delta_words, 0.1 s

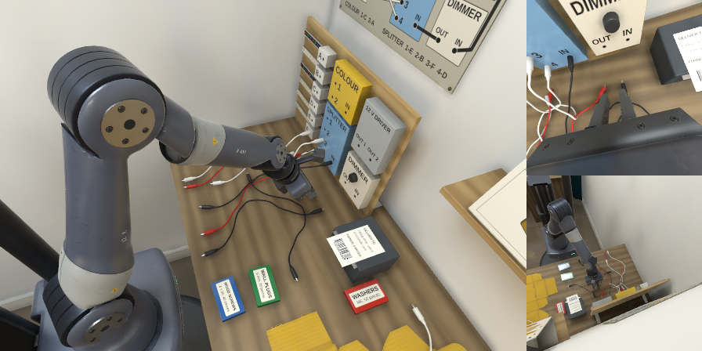R 134 623 488, 53 82 22, 38 0 -92, 20. Base. Camera 719, 2 76 65, 100 -2 0

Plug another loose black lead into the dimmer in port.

R right 7 down 35 near 16 tipaway 0 B500500500
